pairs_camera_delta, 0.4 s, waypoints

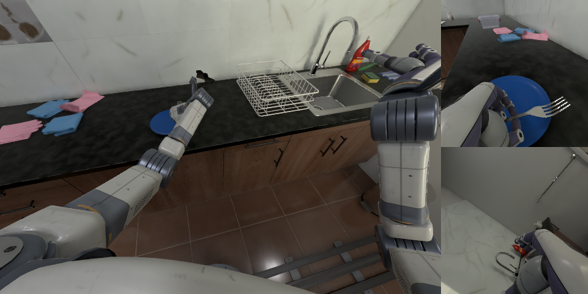R 395 -216 368, -4 -81 59, 100 -5 0, 96, tips 15 -12 123, 21 106 124, 4 106 125, -13 107 122, -28 104 102. L -203 -157 818, -13 13 98, 97 -19 15, 0, tips 18 -35 106, 19 -54 108, 6 -44 67, -10 -42 60, -21 -40 54. Base. Camera 1422, 0 -65 -76

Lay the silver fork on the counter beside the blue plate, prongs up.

R: position x=-2 y=+0 z=-1 rotation rx=+0.1 ry=+0.1 rz=-0.1 | L: position x=-2 y=+0 z=+0 rotation rx=+0.0 ry=+0.1 rz=-0.1 thumb thumb_x=+0 thumb_y=-2 thumb_z=-1 index index_x=+1 index_y=+4 index_z=-2 middle middle_x=+0 middle_y=+0 middle_z=+0 ring ring_x=+0 ring_y=+0 ring_z=+0 little little_x=+0 little_y=+0 little_z=+0 | base forward=+32 left=-67 turn_left=+0.1
